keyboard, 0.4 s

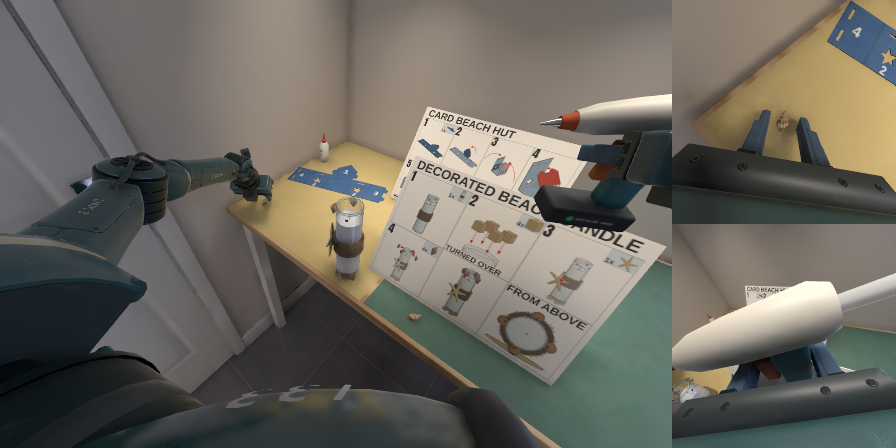R 358 171 308, 17 42 89, 98 -1 -19, 56. L -240 536 698, 4 85 52, 100 0 -7, 36. Base. Camera 567, 0 69 73, 100 0 0

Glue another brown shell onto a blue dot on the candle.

R> x2 L> d1 f9 w1 x4
